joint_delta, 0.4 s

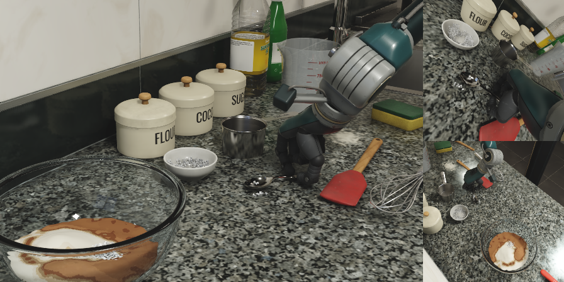R joints 81 81 -106 107 47 -79 115, 431 -476 -2, -2 5 -100, 21 -98 -5, 5, tips 17 33 106, 18 61 107, 7 44 67, -10 41 60, -22 40 55. Torso joints 748. Camera 747 263 391, -21 -90 -38, -98 22 2

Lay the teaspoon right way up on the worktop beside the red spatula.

R479475486530396439573501t500499500i500501501m500500505r500499504l500500503
